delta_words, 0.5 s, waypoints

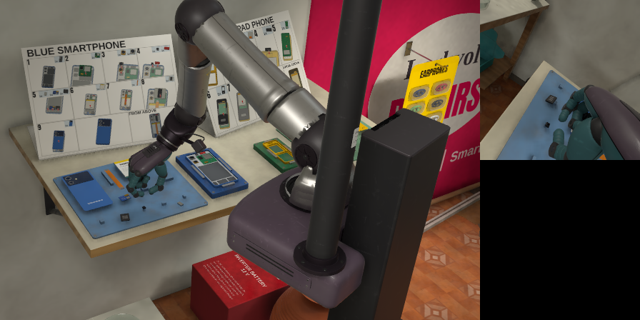R -160 1005 1420, -5 100 -4, -85 -6 -52, 4, tips 18 33 106, 18 61 108, 6 43 74, -10 40 66, -21 39 59. Base. Camera 1042, 4 53 85, 100 -7 0

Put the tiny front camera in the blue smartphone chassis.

R left 6 down 11 near 10 tipaway 0 close 1t500500500i500500500m500500500r500500500l500500499
